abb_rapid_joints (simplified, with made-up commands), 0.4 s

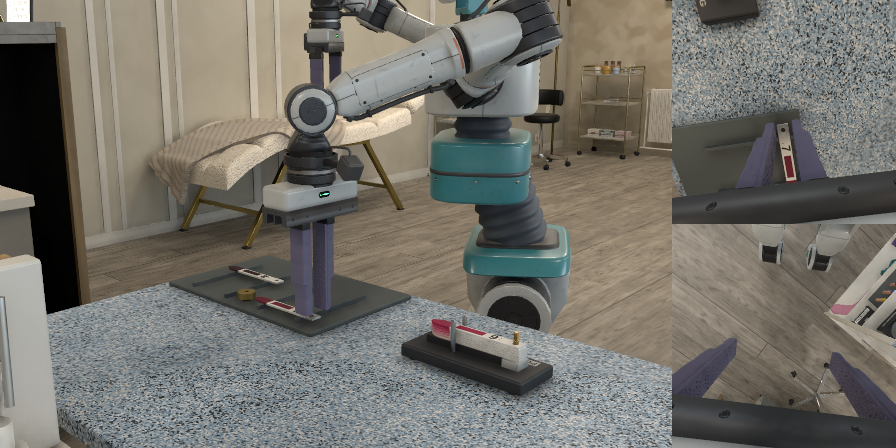R joints 114 17 -85 99 -65 98 -95, 372 -20 234, 0 0 -100, 0 100 0, 128. L joints 54 117 -76 95 -75 70 127, 209 655 39, 1 0 -100, 50 86 0, 23. Torso joints 373. Camera -81 1610 387, 25 -94 -23, -97 -26 -1
T_ROB_R: MoveAbsJ [113.8,16.9,-84.5,98.5,-65.3,98.3,-95.5], v10, fine, tool0;
T_ROB_R: g_MoveTo 128.0;
T_ROB_L: MoveAbsJ [53.8,117.0,-76.1,94.6,-75.1,69.9,126.9], v10, fine, tool0;
T_ROB_L: g_MoveTo 22.6;
Set_torso [372.6];

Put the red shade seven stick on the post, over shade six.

T_ROB_L: MoveAbsJ [53.3,116.3,-77.6,95.0,-75.4,67.9,127.9], v40, fine, tool0;
